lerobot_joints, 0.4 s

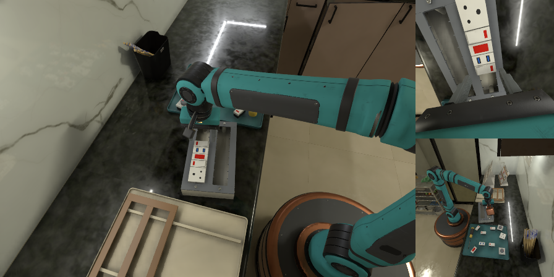R joints 27 -1 107 0 74 64, 573 -261 92, 0 0 -100, 100 -2 0, 62. Base. Camera 513 157 692, 6 -57 -82, -100 -6 -3
{"j1.pos": 27.1, "j2.pos": -1.3, "j3.pos": 106.8, "j4.pos": 0.0, "j5.pos": 74.4, "j6.pos": 64.3, "grip.pos": 56, "forward.pos": 0.0, "left.pos": 0.0, "turn_left.pos": 0.0}

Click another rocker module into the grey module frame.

{"j1.pos": 35.0, "j2.pos": -2.3, "j3.pos": 105.3, "j4.pos": 0.1, "j5.pos": 77.1, "j6.pos": 38.8, "grip.pos": 56, "forward.pos": -0.1, "left.pos": -0.1, "turn_left.pos": 0.0}
